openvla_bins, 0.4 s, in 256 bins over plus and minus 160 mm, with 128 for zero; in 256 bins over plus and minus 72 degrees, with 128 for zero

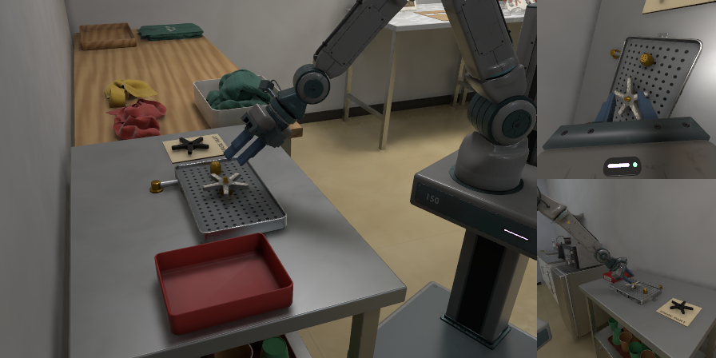R -70 -50 1056, -71 65 28, 53 22 82, 39. Camera 561, 0 -88 -48

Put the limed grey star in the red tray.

138 137 118 163 113 126 80
